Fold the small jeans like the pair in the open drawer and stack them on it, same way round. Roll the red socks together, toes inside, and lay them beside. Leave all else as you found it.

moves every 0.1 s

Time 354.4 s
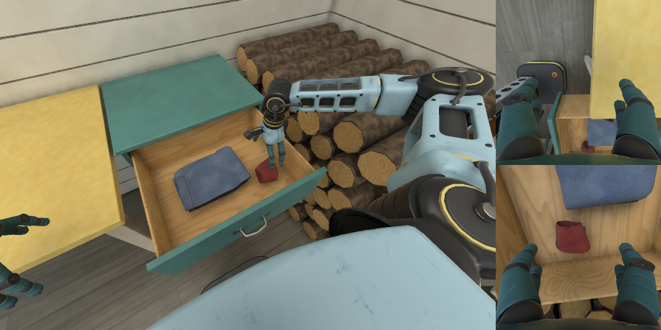C555 R518619351498600505460495591112t519434631i519566631m481566631r481434631e589549321 L397591262500600501453499588112t518566631i519435631m481434631r481566631e380546188 E472555

R502473498498501499500e501490499 L503494494
R503473497498501499500 L503494494
R504473495498501499500 L503493494
R505473493498501499500 L504493494
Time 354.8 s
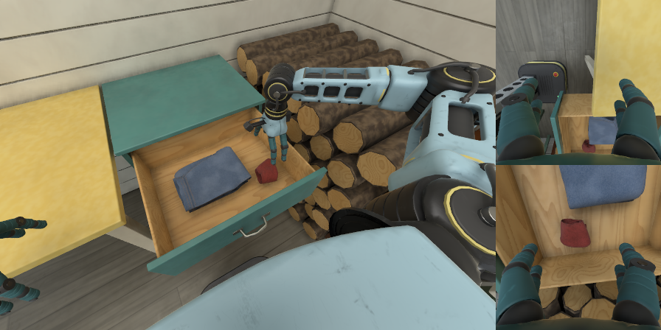C555 R518611350499600503461497592112t519434631i519566631m481566631r481434631e590547320 L398590260500600500453499588112t518566631i519434631m481434631r481566631e381546187 E472555

R505474492498501499500 L504494494
R506475492498502499500 L504494495
R505478492 L503495495
R504482493499501499500 L502495496
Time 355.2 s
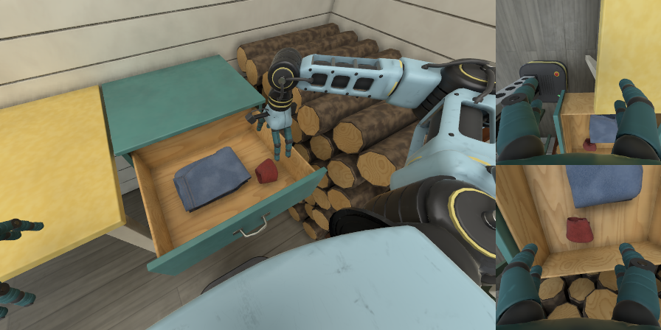C555 R520603348499600501462499593112t519434631i519566631m481566631r481434631e591545319 L399588259500600501453499588112t518566631i519434631m481434631r481566631e381546186 E472555

R503487494
L501498498
hold
R501499499
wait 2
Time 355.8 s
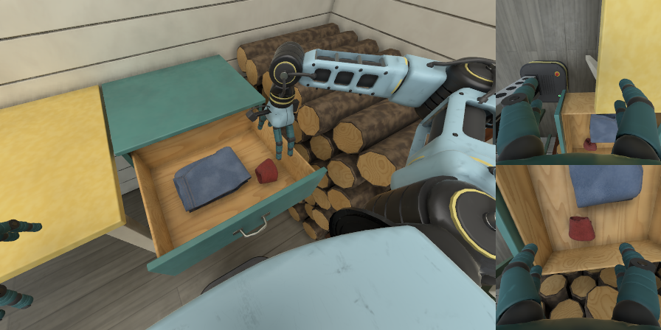C555 R521600346500600500462500593112t519434631i519566631m481566631r481434631e592544318 L400587259500600500453500588112t518566631i519434631m481434631r481566631e381546185 E472555

R501497499 L501498499
R501492500e499491500 L501492499e500494501
R500484500e499483501 L501484499e500485501
R500476499e499476501 L500475499e500477501
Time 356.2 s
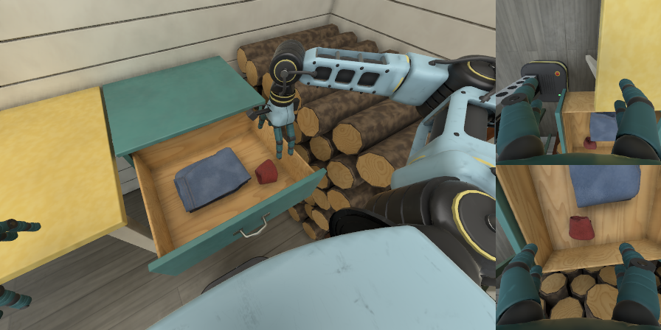C555 R521599346500600500462500593112t519434631i519566631m481566631r481434631e592545318 L400586258500600500453500588112t518566631i519434631m481434631r481566631e381547185 E472555

R500469499e499472501 L500469499e500472501
R501466499e499471500 L500466499e500471502
R501470499e499472500 L501470499e500472501
R501474499e499474501 L501473499e500474501
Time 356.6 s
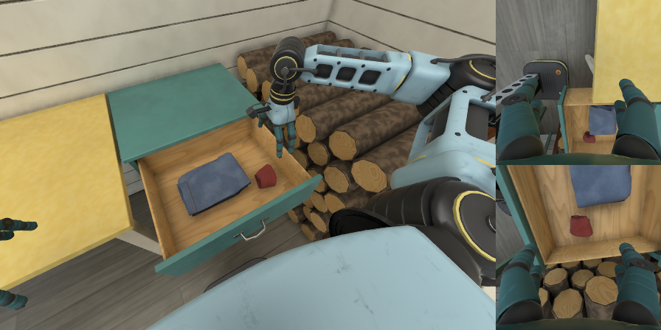C555 R521598346500600500462500593112t519434631i519566631m481566631r481434631e592544318 L400585258500600500453500588112t518566631i519434631m481434631r481566631e381547186 E472555

R501476499e499475501 L501476499e500475501
R500474500e499475501 L500475499e500475501
R500473499e499475501 L500474499e500474501
R500473499e499474501 L500473499e500473501
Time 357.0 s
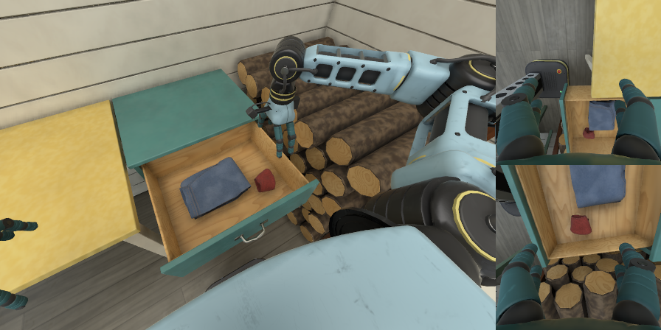C555 R521598346500600500462500593112t519434631i519566631m481566631r481434631e592544318 L400585258500600500453500588112t518566631i519434631m481434631r481566631e381547186 E472555

R501477499e499474501 L501476499e500473500
R501483499e499477501 L501483499e500477500
hold
hold
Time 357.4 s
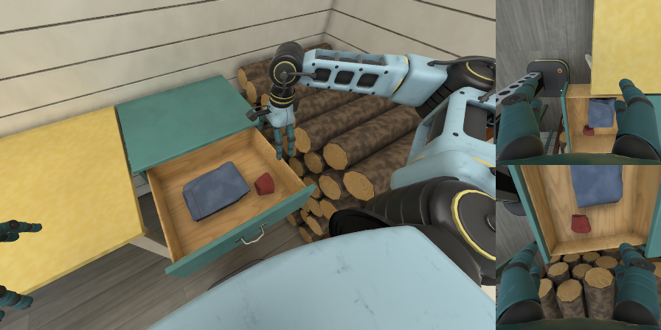C555 R521600346500600500462500593112t519434631i519566631m481566631r481434631e592544319 L400587258500600500453500588112t518566631i519434631m481434631r481566631e381546185 E472555

hold
hold
hold
hold
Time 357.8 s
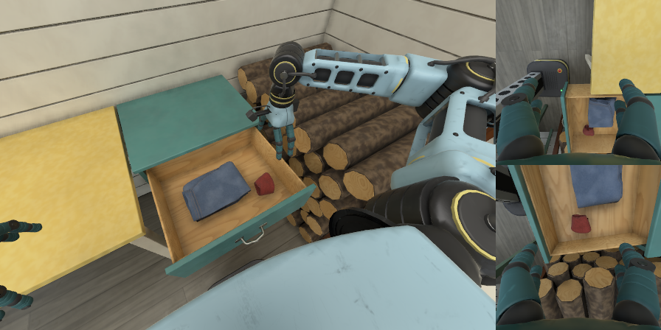C555 R521600346500600500462500593112t519434631i519566631m481566631r481434631e592544318 L400587258500600500453500588112t518566631i519434631m481434631r481566631e381546185 E472555

hold
hold
hold
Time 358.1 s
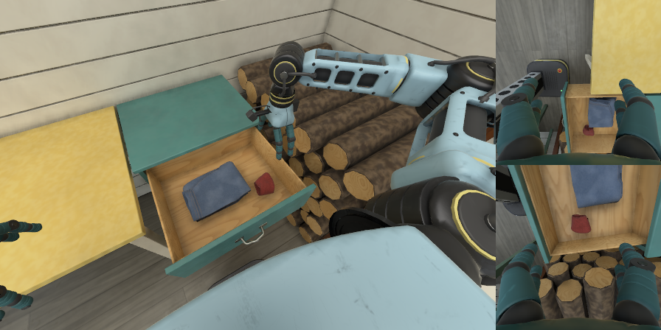C555 R521600346500600500462500593112t519434631i519566631m481566631r481434631e592544318 L400587258500600500453500588112t518566631i519434631m481434631r481566631e381546185 E472555

hold
hold
hold
hold
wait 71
done
